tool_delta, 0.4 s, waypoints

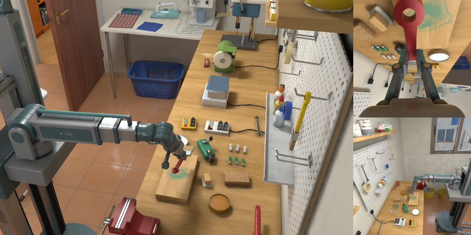R 20 1052 1132, 31 87 38, -91 15 40, 15. Base. Camera 1199, 0 60 80, 100 0 0

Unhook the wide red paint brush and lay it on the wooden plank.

R530529572488504515485
